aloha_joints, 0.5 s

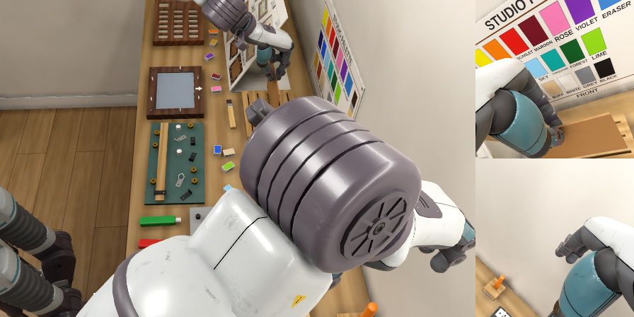R joints 26 75 20 111 76 -95 15, 518 -570 540, 0 0 -100, 100 0 0, 119, tips 21 -14 152, 30 130 154, 6 130 155. L joints 92 45 -107 102 -144 53 -97, 747 159 162, 10 -4 -99, -100 -1 -10, 0, tips 21 -49 152, 25 -65 155, 9 -55 79. Torso joints 565. Base. Camera 285 -734 988, 25 60 -76, 94 -34 4
[1.601, 0.780, -1.875, 1.773, -2.518, 0.928, -1.695, 0.00, 0.021, -0.049, 0.152, 0.025, -0.065, 0.155, 0.009, -0.055, 0.079, 0.445, 1.302, 0.343, 1.942, 1.333, -1.661, 0.270, 1.00, 0.021, -0.014, 0.152, 0.030, 0.130, 0.154, 0.006, 0.130, 0.155, 0.565, 0.000, 0.000, 0.000]

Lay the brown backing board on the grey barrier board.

[1.691, 0.784, -1.916, 1.813, -2.258, 1.036, -1.819, 0.00, 0.026, -0.078, 0.139, 0.031, -0.035, 0.139, 0.009, -0.055, 0.080, 0.447, 1.303, 0.346, 1.944, 1.334, -1.662, 0.271, 1.00, 0.021, -0.014, 0.152, 0.030, 0.130, 0.154, 0.006, 0.130, 0.155, 0.564, 0.000, 0.000, 0.000]
